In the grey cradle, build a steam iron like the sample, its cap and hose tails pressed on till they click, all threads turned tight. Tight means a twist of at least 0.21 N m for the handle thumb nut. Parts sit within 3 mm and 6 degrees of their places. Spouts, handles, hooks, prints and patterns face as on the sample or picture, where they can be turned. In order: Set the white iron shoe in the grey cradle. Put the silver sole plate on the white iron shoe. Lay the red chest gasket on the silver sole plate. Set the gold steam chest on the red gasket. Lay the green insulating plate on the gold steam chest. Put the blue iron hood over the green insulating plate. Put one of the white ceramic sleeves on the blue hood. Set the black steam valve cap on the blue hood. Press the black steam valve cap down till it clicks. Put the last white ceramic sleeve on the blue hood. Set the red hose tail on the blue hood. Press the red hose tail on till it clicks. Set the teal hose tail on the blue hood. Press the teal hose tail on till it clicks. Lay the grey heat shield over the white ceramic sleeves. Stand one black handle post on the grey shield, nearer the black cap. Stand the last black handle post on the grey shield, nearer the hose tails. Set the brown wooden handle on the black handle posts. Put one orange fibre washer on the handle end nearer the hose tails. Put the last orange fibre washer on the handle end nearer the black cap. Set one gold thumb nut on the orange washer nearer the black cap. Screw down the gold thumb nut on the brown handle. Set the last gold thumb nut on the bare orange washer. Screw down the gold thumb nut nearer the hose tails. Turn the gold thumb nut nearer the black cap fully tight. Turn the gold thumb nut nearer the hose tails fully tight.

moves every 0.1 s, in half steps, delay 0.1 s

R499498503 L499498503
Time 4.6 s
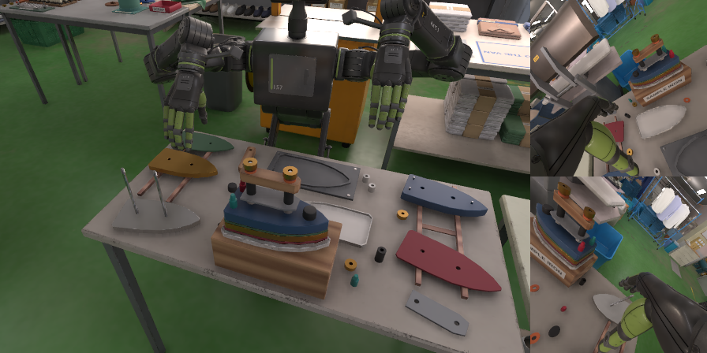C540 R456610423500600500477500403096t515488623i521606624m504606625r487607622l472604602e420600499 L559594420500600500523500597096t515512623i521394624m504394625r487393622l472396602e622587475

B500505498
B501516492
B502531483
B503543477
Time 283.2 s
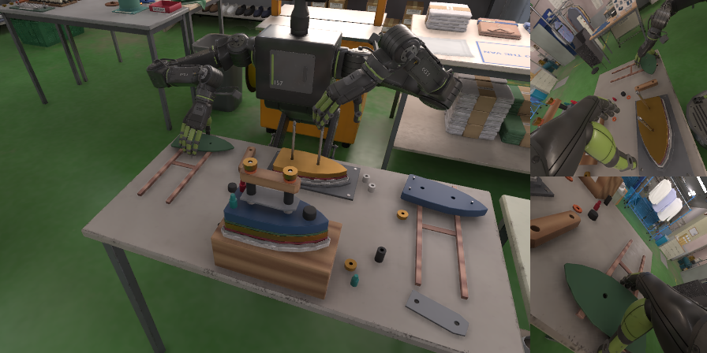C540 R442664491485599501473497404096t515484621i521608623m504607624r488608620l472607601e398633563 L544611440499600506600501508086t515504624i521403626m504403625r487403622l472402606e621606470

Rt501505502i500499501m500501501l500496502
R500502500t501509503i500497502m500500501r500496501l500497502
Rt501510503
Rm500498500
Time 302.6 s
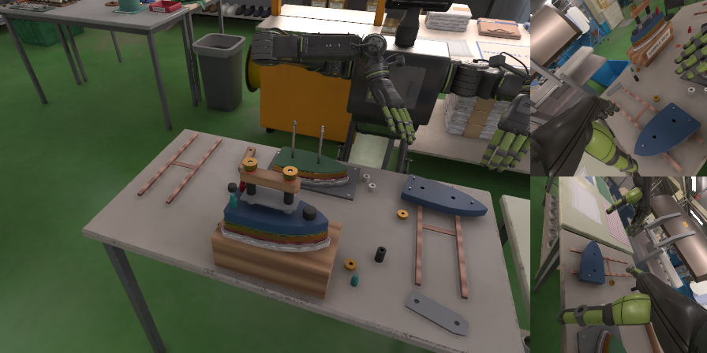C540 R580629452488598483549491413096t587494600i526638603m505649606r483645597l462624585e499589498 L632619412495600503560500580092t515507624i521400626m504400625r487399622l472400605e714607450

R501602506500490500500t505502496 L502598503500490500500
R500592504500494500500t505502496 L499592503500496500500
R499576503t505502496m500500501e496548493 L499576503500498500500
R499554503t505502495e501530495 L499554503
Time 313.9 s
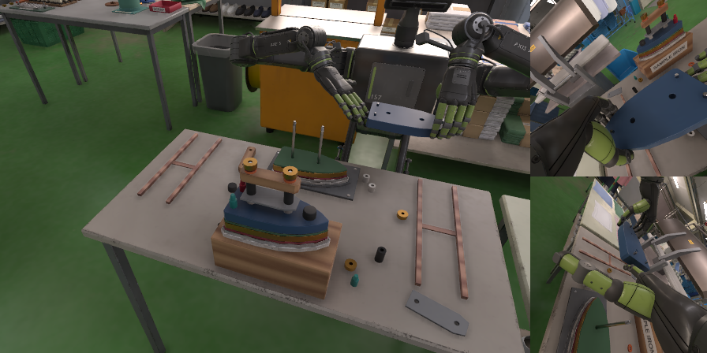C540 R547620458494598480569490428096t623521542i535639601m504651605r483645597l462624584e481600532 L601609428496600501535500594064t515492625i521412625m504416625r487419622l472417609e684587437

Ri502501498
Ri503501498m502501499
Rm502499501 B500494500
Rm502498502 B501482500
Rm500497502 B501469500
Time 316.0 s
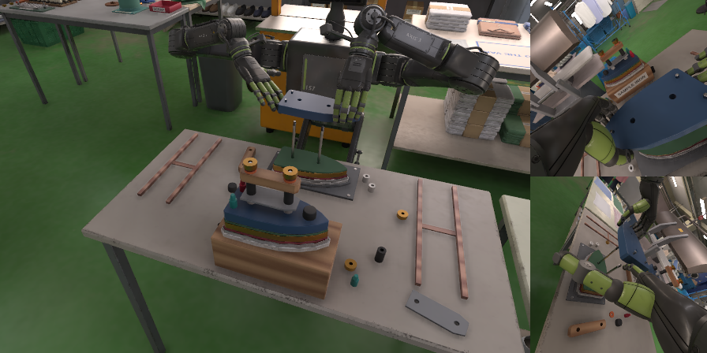C540 R492620475494598480569490428096t623521542i537637602m504650606r483645597l462624584e426600550 L547609446496600501535500594063t515492625i521412625m504416625r487419622l472417609e629587455

Rm500501499
Rm500500499
Rm500499500
Rm500499501
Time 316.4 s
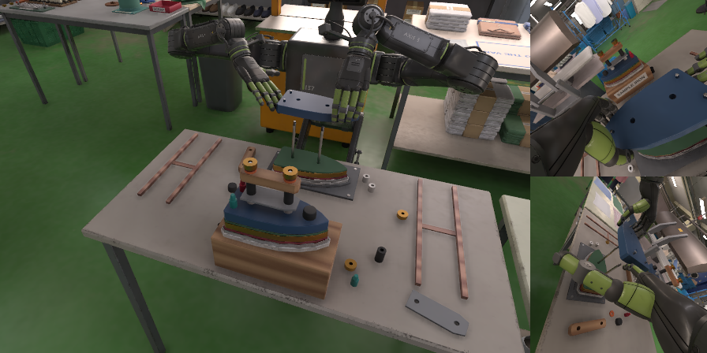C540 R491620476494598480569489428096t623521542i537637602m504650605r483645597l462624584e426601550 L546609446496600501535500594063t515492625i521412625m504416625r487419622l472417609e628587455

R501500502 L501500502
R497512499 L499510503
R495526496497496499500 L498522504497496499500
R494534494496494498500 L498530504496494498500
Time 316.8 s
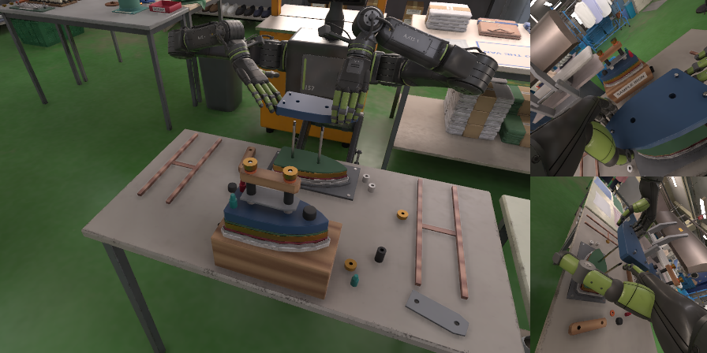C540 R491622475494598480569489428096t623521542i537637601m504650606r483645597l462624584e426601551 L546610447496600501535500594063t516492625i521412625m504416625r487419622l472417609e628587455

R494538494496494498500 L497530506496494498500
R495530496 L498524504
R499520498 L499518503
R503512501 L501514502
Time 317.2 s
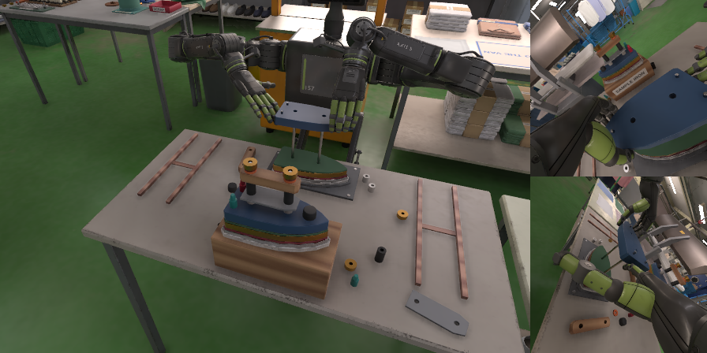C540 R489630474496597478571487431096t623521542i537637601m504650606r483645597l462624584e425606553 L545617447498600499532502595063t516492625i521412625m504416625r487419622l472417609e627589453

R504512502 L501512502
R504510502 L501512502
R503508501 L502510503
R503504501
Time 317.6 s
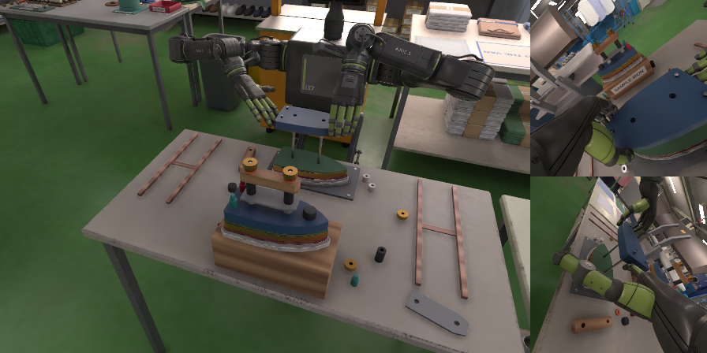C540 R489633474496597478571487431096t623521542i537637601m504650606r483645597l462624584e424607554 L545620447498600499532502595063t516492625i521412625m504416625r487419622l472417609e627591453

R503502501 L501500502
hold
hold
R504496502 Lt503486499
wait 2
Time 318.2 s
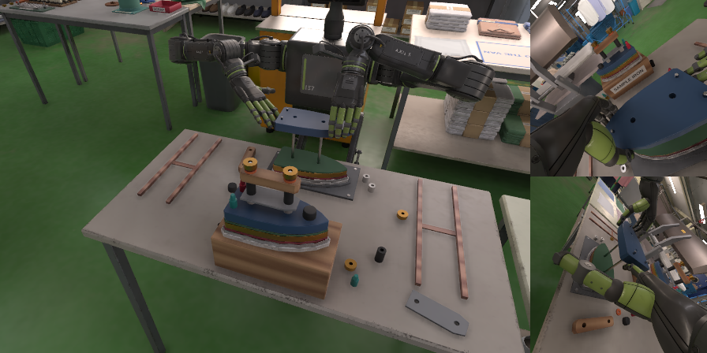C540 R489634474496597478571487431096t623521542i537637601m504650606r483645597l462624584e424607554 L545621447498600499532502595063t516492625i521412625m504416625r487419622l472417609e627591453

hold
R501504502 L501506502
R501512502 L501514502
R501518502 L501518502
R503518501 L501518502
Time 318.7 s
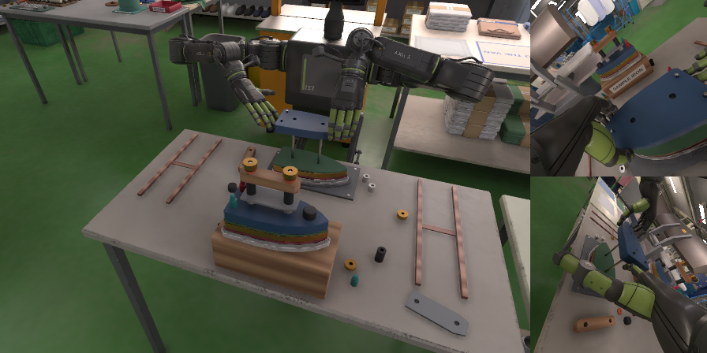C540 R489636474496597478571487431096t623521542i538637601m504650606r483645597l462624584e424608555 L545623447498600499532502595063t515492625i521412625m504416625r487419622l472417609e628592453

R501518502 L501520502
R502518503 L501520502
R501516502 L501516502
R501512502 L503514501
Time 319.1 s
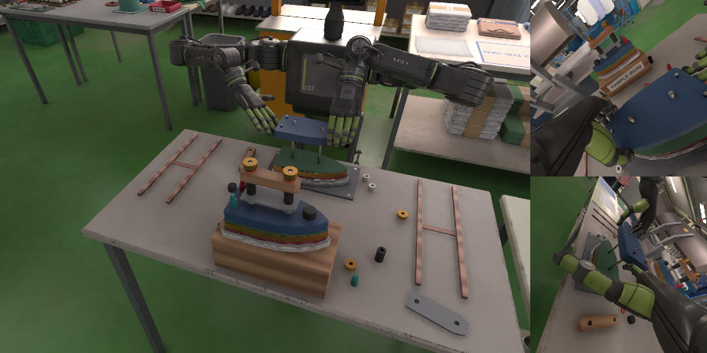C540 R489640474496597478571487431096t623521542i538637601m504650606r483645597l462624584e424610555 L545628447498600499532502595063t515492625i521412625m504416625r487419622l472417609e628595452

R501508502 L503508501
Ri501502498 L501502502
Ri502502498 L501498502
Ri502501498
Ri502501498
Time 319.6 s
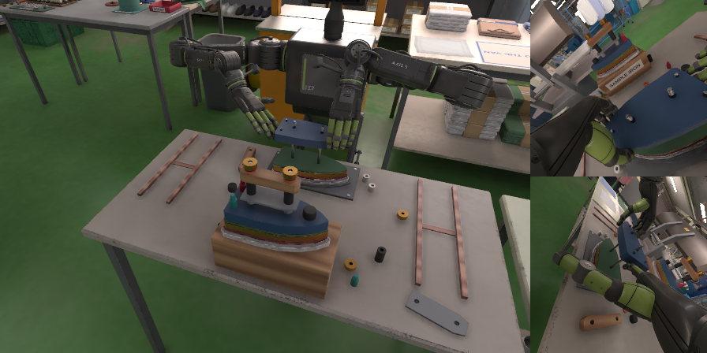C540 R489642474496597478571487431096t623521542i538638601m504650606r483645597l462624584e424611556 L545630447498600499532502595063t516492625i521412625m504416625r487419622l472417609e628596452

Ri502501498
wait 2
R501506502 L501508502
R501516502 L502518503
R501524502 L501526502e502508499
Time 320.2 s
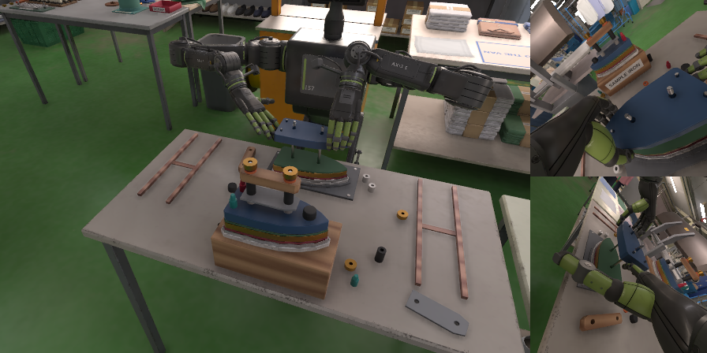C540 R489644474496597478571487431096t623521542i540637600m504650606r483645597l462624584e424611556 L545631447498600499532502595063t516492625i521412625m504416625r487419622l472417609e628597452

R499526503 L501528502
R499526503 L501528502t502486499i500512500
R499526503i501502498 L501526502
R499526503i502501498 L501528502
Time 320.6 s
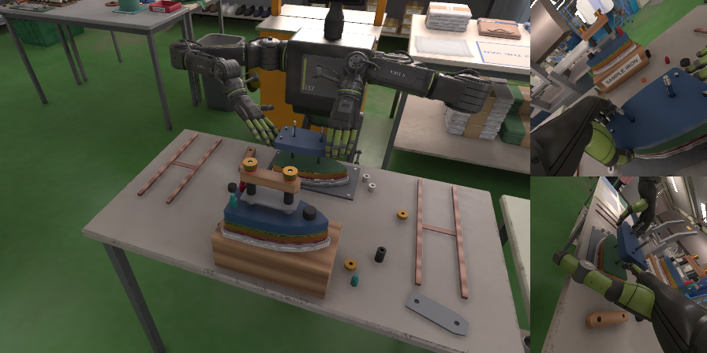C540 R488650474496597478571487431096t623521542i540637600m504650606r483645597l462624584e424613557 L545638447498600499531502595063t516492625i521411625m504416625r487419622l472417609e629599451

R499526503 L501528502
R501522502i502501498e499502503 L501524502
R502518503e499498503 L501516502
R501510502 L501508502
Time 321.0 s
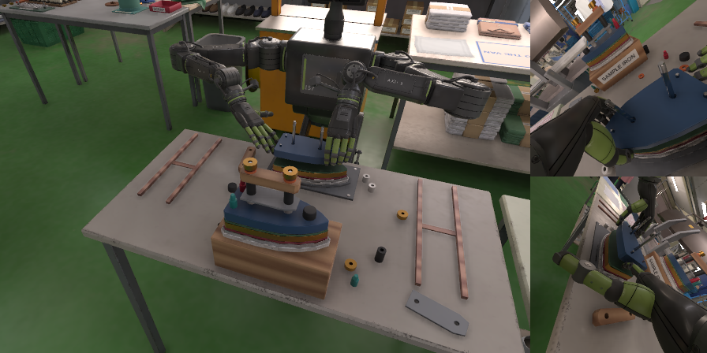C540 R488655474496597478571488431096t623521542i542637600m504650606r483645597l462624584e424614558 L545644447498600499531502595063t515492625i521411625m504416625r487419622l472417609e629603451

L502504503
Ri501501498
R503498501i502501498 L501498502
hold
hold
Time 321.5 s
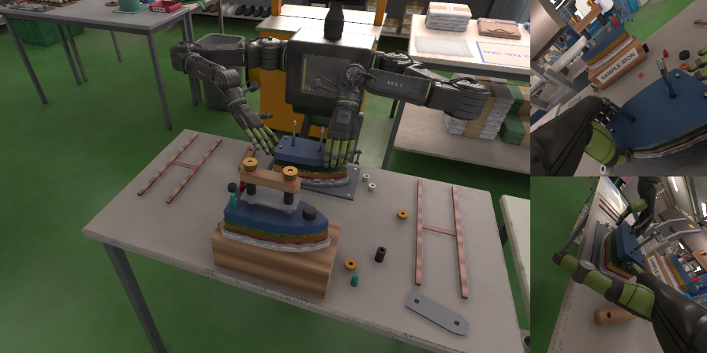C540 R488657474496597478571487431096t623521542i543636600m504650606r483645597l462624584e424614558 L545645447498600499531502595063t515492625i521411625m504416625r487419622l472417609e629604451

hold
R501500502 L501498502
R499502503 L501500502
R498502504 L501504502
R496502505 L501504502
R491502505 L501504502
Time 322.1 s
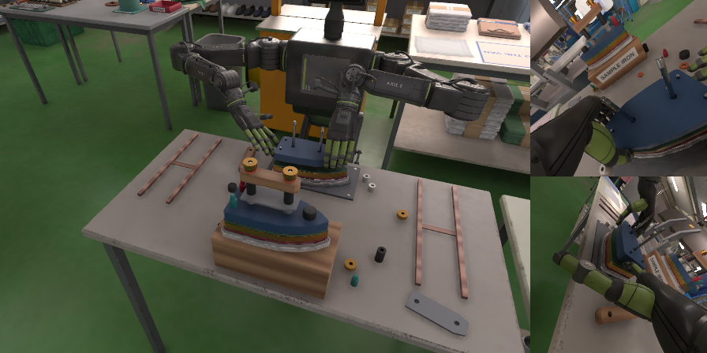C540 R487658474496597478571487431096t623521542i544636599m504650606r483645597l462624584e424615559 L545646447498600499531502595063t515492625i521411625m504416625r487419622l472417609e629604450

R490502506i501501498 L501504502
R488502507 L501506502
R487502505 L501508502
R485500506 L499508503
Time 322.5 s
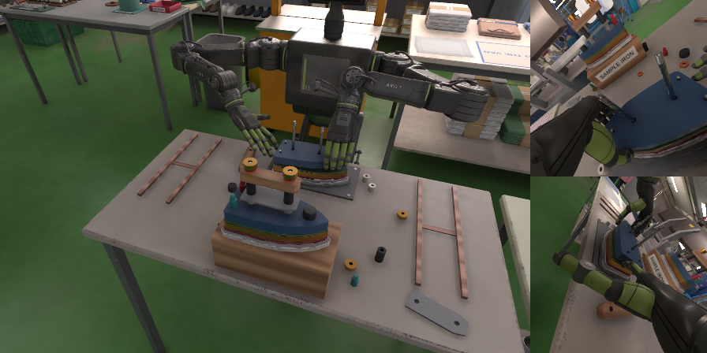C540 R485658475496597478571487431096t623521542i545638597m504650606r483645597l462624584e424615561 L545647447498600499531502595063t515492625i521411625m504416625r487419622l472417609e629605450

R485498506 L499508503
R488496507 L501506502
R490494506 L501504502
R490494503 L500502500
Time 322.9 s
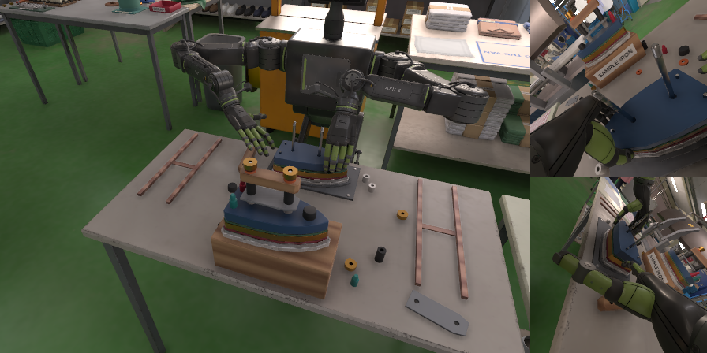C540 R482659476496597478571487431096t623521542i545638597m504650606r483645597l462624584e424615564 L545650447498600499531502595063t515492625i521411625m504416625r487419622l472417609e629606450

R495494503 L500500500
R498494501
hold
hold
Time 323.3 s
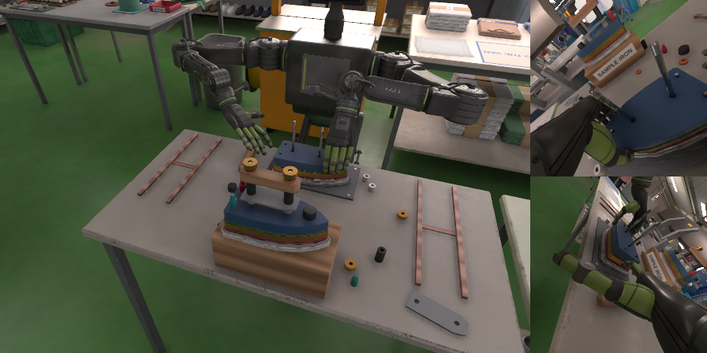C540 R480658477496597478571487431096t623521542i545638597m504650606r483645597l462624584e424615566 L545650447498600499531502595063t515492625i521411625m504416625r487419622l472417609e629607450

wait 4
R503498501
hold
hold
hold
L501498502t501493500i500506500
Lt501500500i500501500
Lt500502500i500498500m500498500r500498500l500498500
Lt500504500i500496500m500495500r500495500l500495500
Lt500510500i500490500m500488500r500484500l500486497
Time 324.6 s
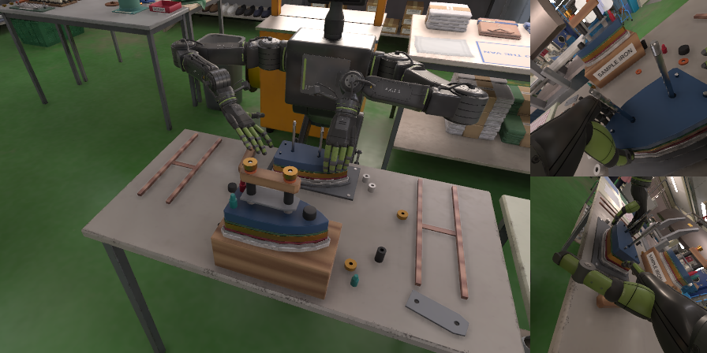C540 R480658477496597478571487431096t623521542i545638597m504650606r483645597l462624584e424615566 L545650447498600499531502595066t515494625i521409625m504415625r487418622l472416609e629607450

Lt500510500r500486500
Lt500506500i500498500
hold
hold
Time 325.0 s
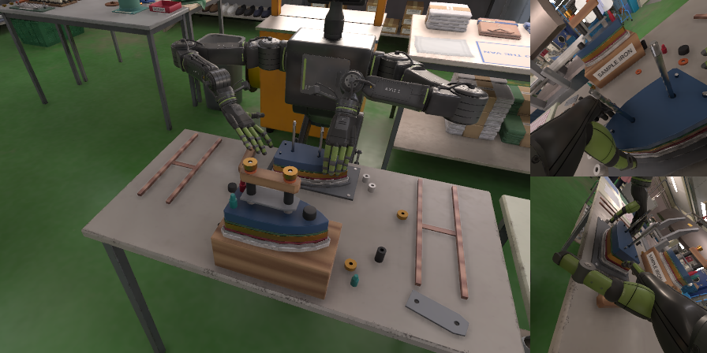C540 R480658477496597478571487431096t623521542i545638597m504650606r483645597l462624584e424615566 L545650447498600499531502595085t515503625i521402626m504404625r487403622l472403606e629607450

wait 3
L503498501
hold
L503500501
hold
L503498501
hold
R503492501 L503492501
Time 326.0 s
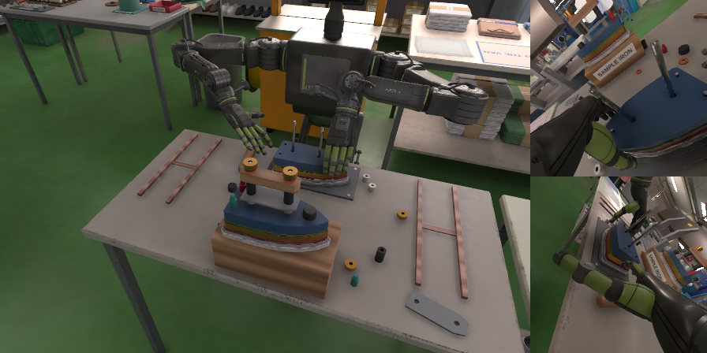C540 R480658477496597478571487431096t623521542i545638597m504650606r483645597l462624584e424615566 L545650447498600499531502595084t515503625i521403626m504404625r487403622l472403606e629607450

R503480501 L503480501
R502460499 L508464498
R498442492 L518450494e518470510
R494434482 L533452490
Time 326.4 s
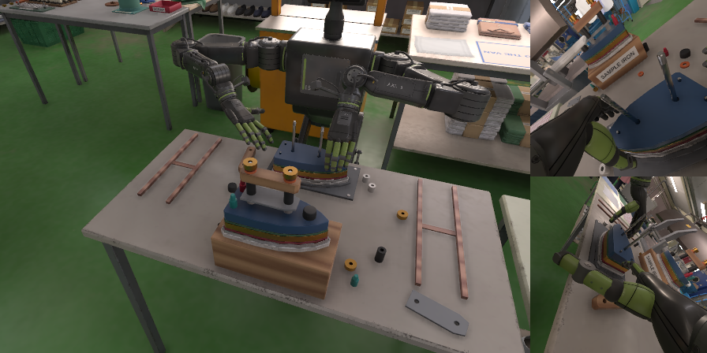C540 R480652476496597478571487431096t623521542i545638597m504650606r483645597l462624584e424614565 L546645447498600499531502595084t515503625i521403626m504404625r487403622l472403606e630605451

R494434474 L548464483
R493444472 L550478482
R494460478 L539486487
R495478487 L522492494
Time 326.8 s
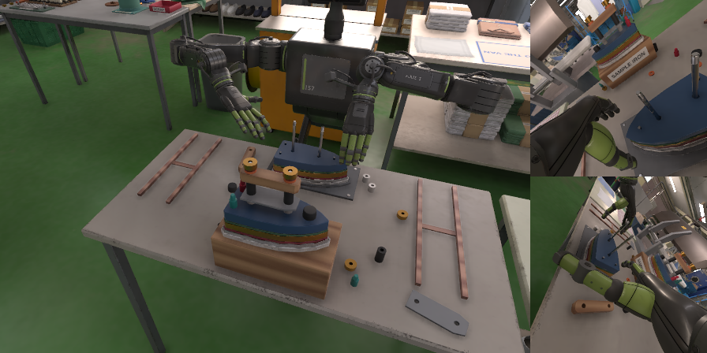C540 R479639471496597478571487431096t623521542i545638597m504650606r483645597l462624584e424611560 L555638443497600499531502595084t515503625i521403626m504404625r487403622l472403606e639602455

R497490495 L509496499
hold
hold
hold
Rt499498504i499499502
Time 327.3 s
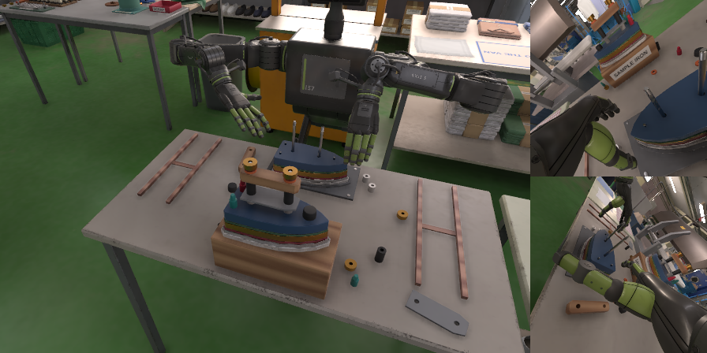C540 R478638470496597478571487431096t623521542i545638597m504650606r483645597l462624584e424610558 L557638443497600499531502595084t515503625i521403626m504404625r487403622l472403606e642602456

Rt490485529i494493511m500494505r500491508l500498502
Rt469474553i487486517m501481513r502453523l503482514
Rt441471564i483474522m502466517r505410505l512439515
Rt415481551i485475517m502465513r507411465l516421486
